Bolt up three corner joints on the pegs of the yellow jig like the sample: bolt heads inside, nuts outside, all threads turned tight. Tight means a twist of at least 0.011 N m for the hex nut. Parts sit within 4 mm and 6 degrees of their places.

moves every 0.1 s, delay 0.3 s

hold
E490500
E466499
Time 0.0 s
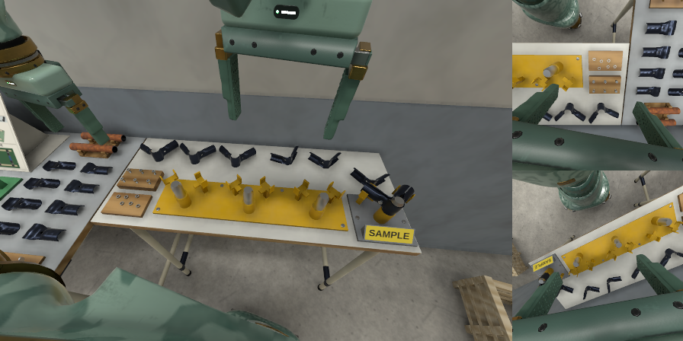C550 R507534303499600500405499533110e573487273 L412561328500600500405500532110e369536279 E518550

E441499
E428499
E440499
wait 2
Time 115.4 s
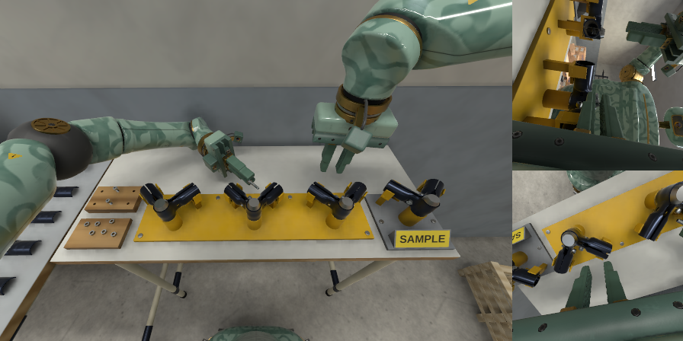C549 R537570316500600500401500515020e600497285 L498583318569501428494400494008e423548306 E500550

hold
L499502499
R500499499 L499506498
L498511497
L498514496
L499512496499500499500
L500507496
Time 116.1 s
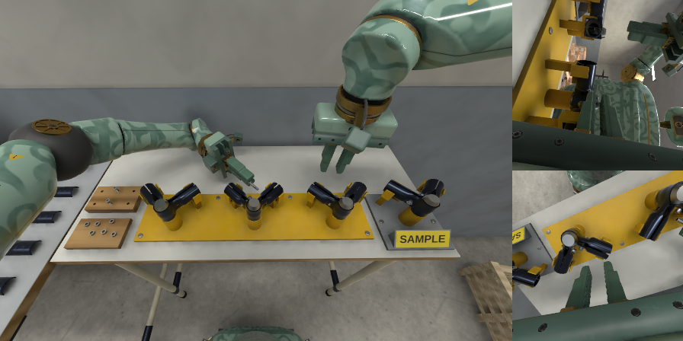C549 R537570316500600500401500515020e600497285 L498585317569501428494400494008e423549305 E500550

L500503497
hold
hold
hold
hold
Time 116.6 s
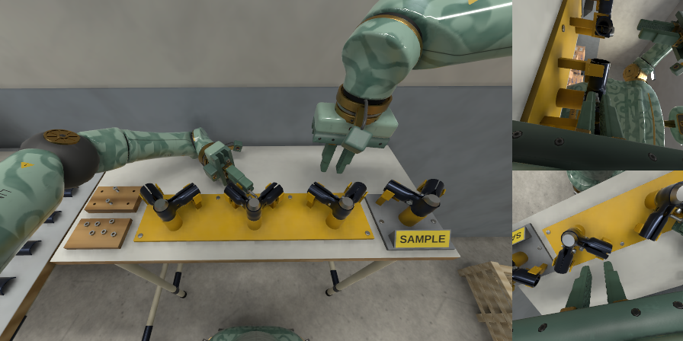C549 R537570316500600500401500515020e600497285 L497590316569499428493400495008e423553305 E500550

hold
L501499498
L502500497
L503500497
L503499496
L504499496
L504499496e502496501
L504500495
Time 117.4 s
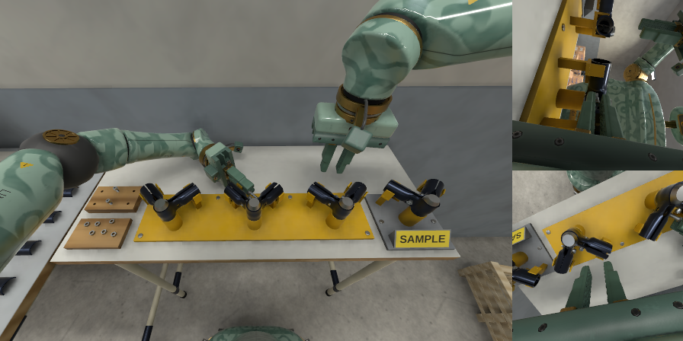C549 R537570316500600500401500515020e600497285 L498590315569499428493400495008e423552305 E500550

L504500496
L504500496
L504499496
L504499496
L503499496
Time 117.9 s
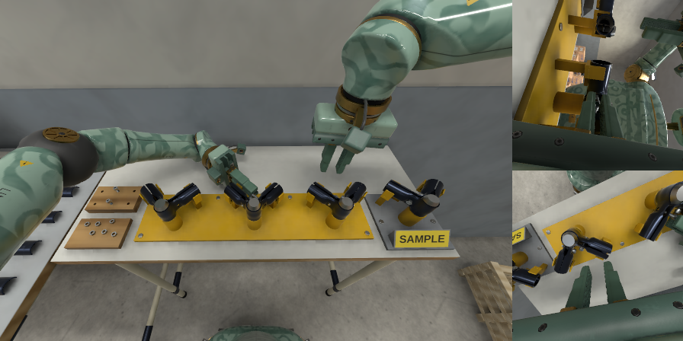C549 R537570316500600500401500515020e600497285 L500590313569499428493400495008e423552305 E500550

L503500497
L502500498
L502500497
L502499497
L500499499
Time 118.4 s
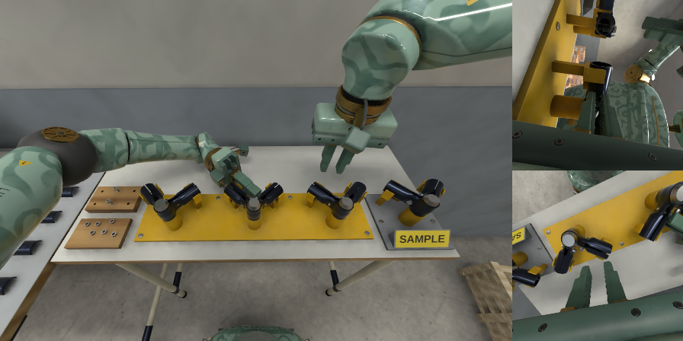C549 R537570316500600500401500515020e600497285 L502590311569499428493400494008e423551305 E500550

hold
hold
hold
hold
hold
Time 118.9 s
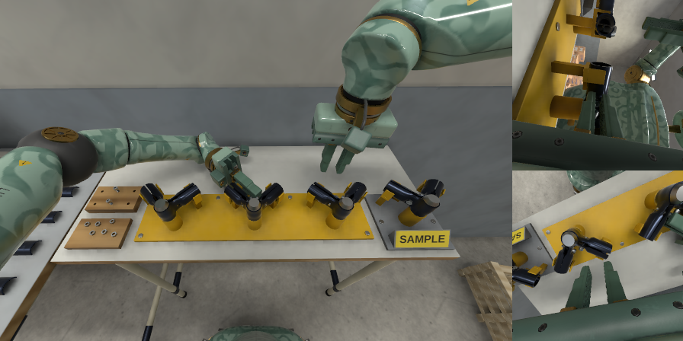C549 R537570316500600500401500515020e600497285 L502590311569499428493400494008e423551305 E500550

L500500499500500500510
L500500499500501500507
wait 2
L499499500
L496500503
L493500506501500501500
